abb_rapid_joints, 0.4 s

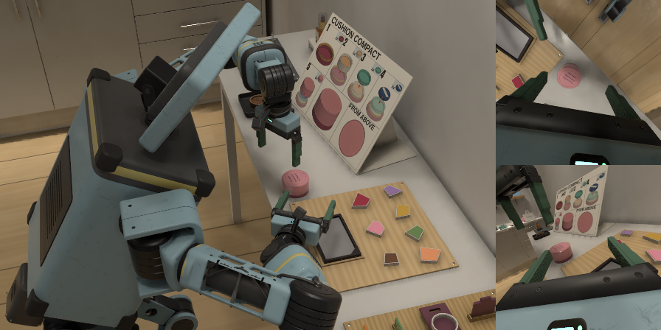R joints -57 133 53 133 124 44 130, 456 -36 80, 57 82 1, 82 -57 -1, 105. L joints 131 32 -80 116 103 -99 -64, 421 103 138, 1 0 -100, -50 87 -1, 110. Torso joints 344. Base. Camera 74 -1259 1196, 15 77 -61, 97 -23 -5
T_ROB_R: MoveAbsJ [-57.1,133.1,53.4,133.2,123.8,43.9,130.0], vmax, fine, tool0;
T_ROB_R: g_MoveTo 105.5;
T_ROB_L: MoveAbsJ [130.7,32.0,-80.3,115.9,103.4,-99.2,-64.4], vmax, fine, tool0;
T_ROB_L: g_MoveTo 110.0;
Set_torso [344.0];
Set_base [0.0,0.0,0.0];

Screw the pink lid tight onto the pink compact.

Stop;
